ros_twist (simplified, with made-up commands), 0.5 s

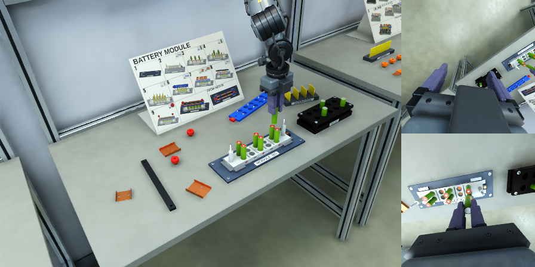R 283 -417 155, 0 1 -100, -78 62 1, 17. L 318 -39 348, 0 0 -100, 0 -100 0, 94. Base. Camera 1215 -317 747, -75 -30 -59, -31 95 -8

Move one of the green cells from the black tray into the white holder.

right_twist: {linear: {x: 0.154, y: -0.101, z: -0.051}, angular: {x: 0.00, y: 0.00, z: 0.00}}
right_gripper: {position: 0.000}
left_twist: {linear: {x: 0.000, y: 0.000, z: 0.000}, angular: {x: 0.00, y: 0.00, z: 0.00}}
left_gripper: {position: 0.094}
cmd_vel: {linear: {x: 0.000, y: 0.000}, angular: {z: 0.000}}
